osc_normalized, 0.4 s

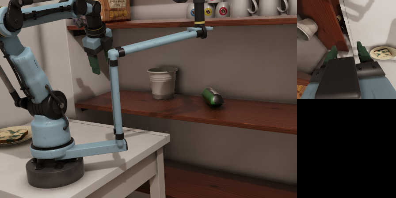R 274 -182 197, 41 -13 -90, -59 72 -38, 64. Camera -1015 -71 380, 95 -20 -24, -21 -97 -6

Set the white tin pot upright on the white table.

[0.207, -0.305, -0.215, -0.388, 0.135, 0.170, -0.36]
